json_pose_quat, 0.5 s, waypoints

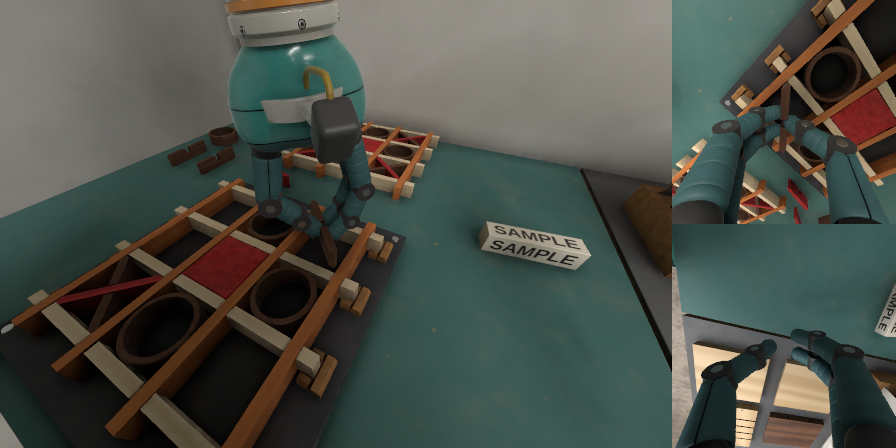R 313 -101 920, 0 1 -100, 86 51 0, 15, tips 0 -17 145, 12 15 147, -12 16 146. L 293 186 884, 8 -5 -100, -85 51 -9, 0, tips 0 8 144, 12 -9 146, -12 -9 146. Base. Head 42 42. Camera 170 56 1041, 55 50 -67, 67 -74 0
{"right": {"position": [0.313, -0.101, 0.920], "rotation": [0.001, -0.493, -0.870, -0.003], "gripper": 0.015, "thumb": [0.000, -0.017, 0.145], "index": [0.012, 0.015, 0.147], "middle": [-0.012, 0.016, 0.146]}, "left": {"position": [0.293, 0.186, 0.884], "rotation": [0.022, -0.492, 0.870, -0.041], "gripper": 0.000, "thumb": [0.000, 0.008, 0.144], "index": [0.012, -0.009, 0.146], "middle": [-0.012, -0.009, 0.146]}, "base": [0.000, 0.000, 0.000], "head": [0.735, 0.731]}

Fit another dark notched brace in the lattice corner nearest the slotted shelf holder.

{"right": {"rotation": [0.001, -0.493, -0.870, -0.002], "middle": [-0.012, 0.016, 0.147]}, "left": {"position": [0.295, 0.187, 0.880], "rotation": [0.022, -0.486, 0.872, -0.046], "thumb": [0.000, -0.021, 0.125], "index": [0.012, 0.016, 0.133], "middle": [-0.012, 0.017, 0.132]}, "head": [0.733, 0.730]}
